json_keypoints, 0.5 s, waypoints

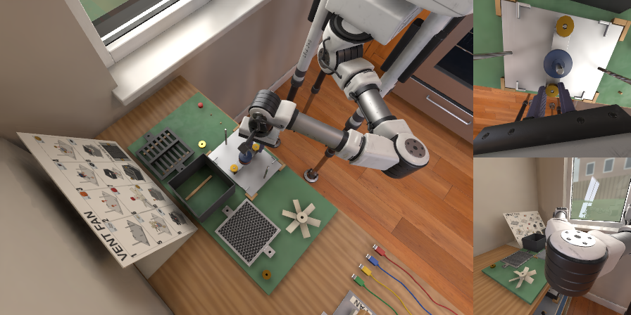R 587 -4 871, 1 0 -100, 41 -91 1, 24. Base. Camera 896 201 1625, -29 -27 -92, -71 70 2
{"arm": {"points": [585.4, -3.6, 991.4, 577.9, 15.9, 871.3, 595.9, -23.9, 871.6]}, "base": [0.0, 0.0, 0.000]}

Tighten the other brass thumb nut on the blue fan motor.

{"arm": {"points": [585.7, -4.7, 991.5, 592.7, 3.0, 871.5, 579.5, -12.0, 871.4]}}
